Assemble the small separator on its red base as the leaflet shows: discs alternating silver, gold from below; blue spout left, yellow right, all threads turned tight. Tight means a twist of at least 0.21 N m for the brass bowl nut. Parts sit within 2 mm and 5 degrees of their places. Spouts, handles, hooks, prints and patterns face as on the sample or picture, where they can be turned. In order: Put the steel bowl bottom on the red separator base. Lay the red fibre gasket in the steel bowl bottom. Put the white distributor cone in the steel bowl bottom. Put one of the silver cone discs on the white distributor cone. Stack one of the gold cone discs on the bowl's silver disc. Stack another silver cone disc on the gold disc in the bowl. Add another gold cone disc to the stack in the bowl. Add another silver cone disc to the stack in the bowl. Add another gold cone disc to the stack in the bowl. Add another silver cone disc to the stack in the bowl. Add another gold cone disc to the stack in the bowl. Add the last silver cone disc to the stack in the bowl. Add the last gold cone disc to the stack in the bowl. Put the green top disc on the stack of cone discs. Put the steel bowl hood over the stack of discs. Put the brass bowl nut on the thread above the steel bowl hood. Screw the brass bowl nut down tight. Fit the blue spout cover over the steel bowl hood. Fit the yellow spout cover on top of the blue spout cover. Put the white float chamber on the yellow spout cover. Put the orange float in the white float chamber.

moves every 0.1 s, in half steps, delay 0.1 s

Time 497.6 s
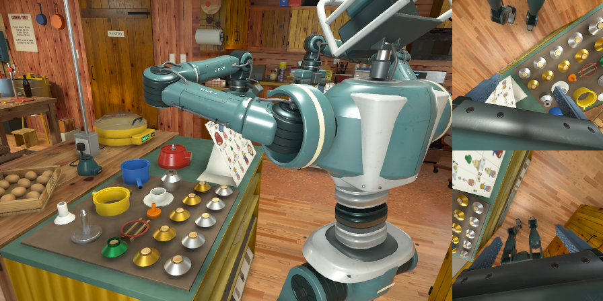C521 R579552509500600500591500540110e652510508 L511568475500600500409500459110e460526421

B546499436
B541500444
B534500453
B527500463
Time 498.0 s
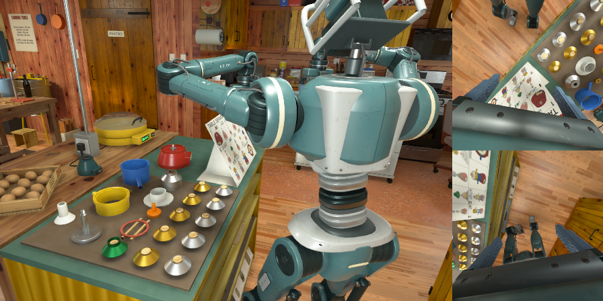C521 R592552527500600500597500522110e664510513 L519568507499600500403499477110e459526464

R500498497 B519500474
B511501485
hold
hold
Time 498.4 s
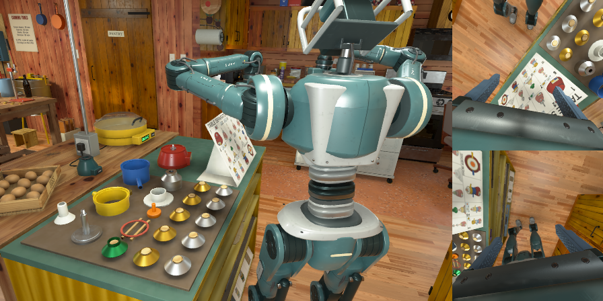C521 R599552535500600500599500514110e669510514 L524568521499600500401499485110e461526482

hold
hold
hold
hold
